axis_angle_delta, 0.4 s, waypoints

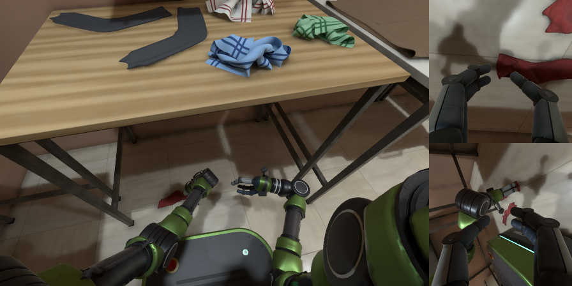R 396 -158 281, 30 76 -57, -21 -53 -82, 34, tips 0 -26 145, 12 25 147, -12 25 147. L 476 37 64, 14 0 -99, -4 100 -1, 32, tips 0 25 145, 12 -24 146, -12 -24 147. Base. Head -9 54. Camera 103 -12 1042, 57 -9 -81, -15 -99 0

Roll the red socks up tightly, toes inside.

right position: 0.0 0.0 0.0; gripper: 3.4; thumb: 0.0 0.0 0.0; index: 0.0 0.0 0.0; middle: 0.0 0.0 0.0
left position: 0.6 0.0 1.7; rotation: -0.42 -0.31 0.85 11.8; gripper: 3.4; thumb: 0.0 0.1 0.0; index: 0.0 -0.1 0.0; middle: 0.0 -0.1 0.0
head: 0.0 -0.1
